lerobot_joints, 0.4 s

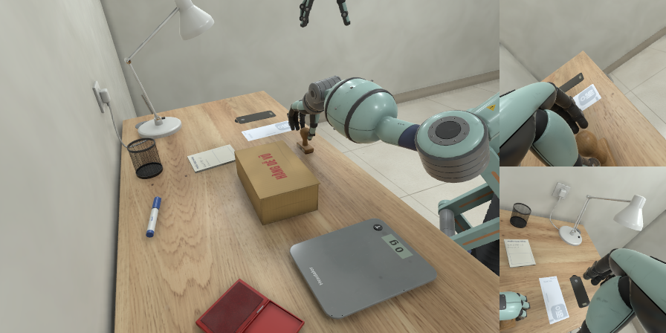R joints 108 12 -88 89 -110 88 -103, 583 43 359, 0 0 -100, 100 0 0, 96, tips 15 -12 123, 21 106 124, 4 106 125, -13 107 122. L joints 46 38 -53 92 61 -48 -5, 612 123 66, 12 -13 -98, -69 70 -18, 42, tips 15 -19 124, 21 -75 125, 4 -76 125, -12 -77 122. Torso joints 354. Camera 350 948 497, 42 -73 -53, -89 -44 -10
{"right_j1.pos": 107.5, "right_j2.pos": 12.1, "right_j3.pos": -87.7, "right_j4.pos": 88.8, "right_j5.pos": -109.8, "right_j6.pos": 87.7, "right_j7.pos": -103.3, "right_grip.pos": 100, "right_thumb_x.pos": 14.9, "right_thumb_y.pos": -12.0, "right_thumb_z.pos": 123.1, "right_index_x.pos": 21.1, "right_index_y.pos": 105.6, "right_index_z.pos": 124.2, "right_middle_x.pos": 3.9, "right_middle_y.pos": 106.3, "right_middle_z.pos": 125.3, "right_ring_x.pos": -12.6, "right_ring_y.pos": 106.7, "right_ring_z.pos": 121.6, "left_j1.pos": 46.2, "left_j2.pos": 38.1, "left_j3.pos": -53.4, "left_j4.pos": 92.4, "left_j5.pos": 60.5, "left_j6.pos": -48.5, "left_j7.pos": -4.9, "left_grip.pos": 44, "left_thumb_x.pos": 15.5, "left_thumb_y.pos": -18.5, "left_thumb_z.pos": 124.1, "left_index_x.pos": 20.8, "left_index_y.pos": -75.1, "left_index_z.pos": 125.2, "left_middle_x.pos": 4.2, "left_middle_y.pos": -76.4, "left_middle_z.pos": 125.3, "left_ring_x.pos": -12.3, "left_ring_y.pos": -77.0, "left_ring_z.pos": 121.6, "t1.pos": 354.0}

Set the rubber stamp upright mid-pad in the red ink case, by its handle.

{"right_j1.pos": 107.5, "right_j2.pos": 12.1, "right_j3.pos": -87.7, "right_j4.pos": 88.8, "right_j5.pos": -109.8, "right_j6.pos": 87.7, "right_j7.pos": -103.3, "right_grip.pos": 100, "right_thumb_x.pos": 14.9, "right_thumb_y.pos": -12.0, "right_thumb_z.pos": 123.1, "right_index_x.pos": 21.1, "right_index_y.pos": 105.6, "right_index_z.pos": 124.3, "right_middle_x.pos": 3.9, "right_middle_y.pos": 106.3, "right_middle_z.pos": 125.3, "right_ring_x.pos": -12.6, "right_ring_y.pos": 106.7, "right_ring_z.pos": 121.6, "left_j1.pos": 46.0, "left_j2.pos": 37.8, "left_j3.pos": -53.5, "left_j4.pos": 92.0, "left_j5.pos": 60.3, "left_j6.pos": -48.1, "left_j7.pos": -5.1, "left_grip.pos": 11, "left_thumb_x.pos": 15.0, "left_thumb_y.pos": -26.7, "left_thumb_z.pos": 124.2, "left_index_x.pos": 20.9, "left_index_y.pos": -66.9, "left_index_z.pos": 125.3, "left_middle_x.pos": 4.2, "left_middle_y.pos": -64.4, "left_middle_z.pos": 125.4, "left_ring_x.pos": -12.3, "left_ring_y.pos": -64.5, "left_ring_z.pos": 121.6, "t1.pos": 354.0}
